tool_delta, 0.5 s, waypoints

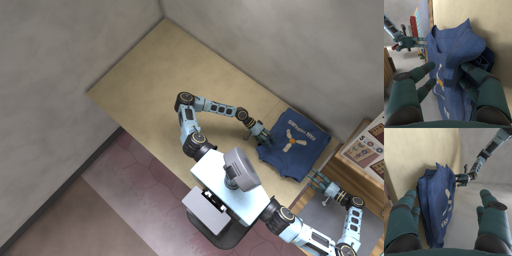R 456 1588 271, -73 27 63, -21 -96 18, 112, tips 19 -66 131, 19 66 131, -19 66 131, -19 -66 131. L 262 1625 478, 66 49 -57, -37 87 32, 46, tips 19 31 131, 19 -31 131, -19 -31 131, -19 31 131. Base. Camera 1700, -9 94 33, 100 9 0

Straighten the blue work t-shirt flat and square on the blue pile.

R500500500t500500500i500500500m500500500r500500500 L500506502497500500454t500464488i500547480m500547480r500452479 B500500500
